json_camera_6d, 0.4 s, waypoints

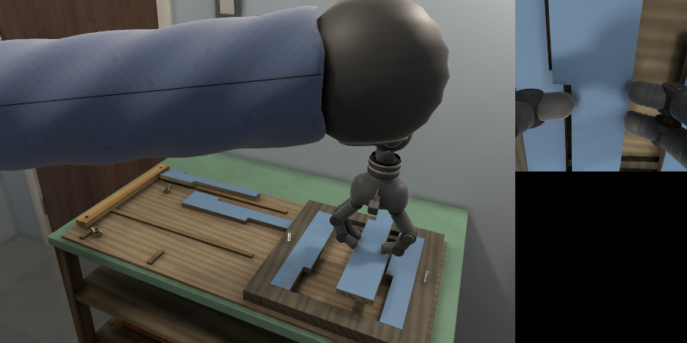R 234 157 916, -3 88 48, -90 -23 38, 44, tips 0 -35 159, 15 32 160, -15 32 160. Base. Camera 648, 1 -88 -47
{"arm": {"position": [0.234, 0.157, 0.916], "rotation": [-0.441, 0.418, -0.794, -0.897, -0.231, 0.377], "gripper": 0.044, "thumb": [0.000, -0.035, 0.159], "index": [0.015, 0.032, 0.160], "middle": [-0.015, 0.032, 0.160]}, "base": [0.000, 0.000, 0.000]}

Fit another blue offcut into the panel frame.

{"arm": {"position": [0.242, 0.174, 0.916], "rotation": [-0.440, 0.369, -0.819, -0.897, -0.225, 0.381], "gripper": 0.029, "thumb": [0.000, -0.026, 0.156], "index": [0.015, 0.025, 0.157], "middle": [-0.015, 0.024, 0.158]}, "base": [0.000, 0.000, 0.000]}
